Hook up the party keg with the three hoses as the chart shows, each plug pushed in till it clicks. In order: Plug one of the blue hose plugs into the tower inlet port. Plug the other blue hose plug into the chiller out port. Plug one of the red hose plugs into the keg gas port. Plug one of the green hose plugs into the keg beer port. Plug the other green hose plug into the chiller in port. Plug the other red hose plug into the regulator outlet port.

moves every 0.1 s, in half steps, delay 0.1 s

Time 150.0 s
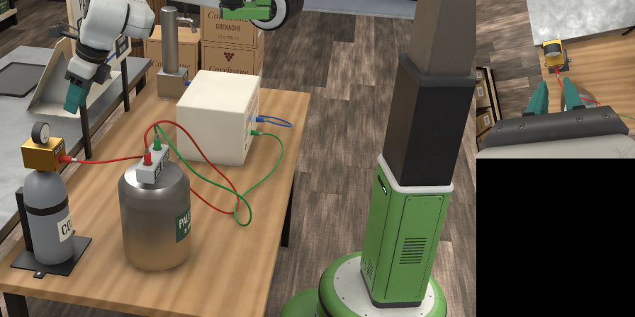C531 R412643541462592507519500598032e435593623

hold
hold
hold
hold
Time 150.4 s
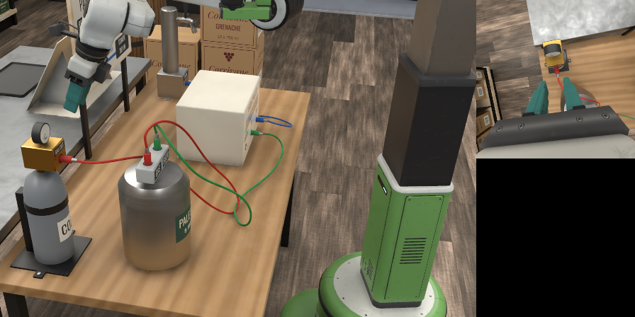C531 R412643541462592507519500598032e435592623

hold
hold
hold
hold
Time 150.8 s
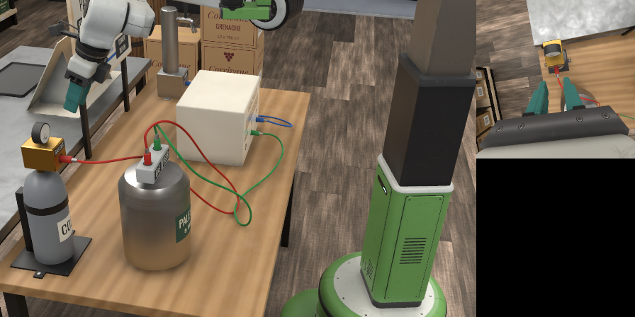C531 R412643541462592507519500598032e435592623

done
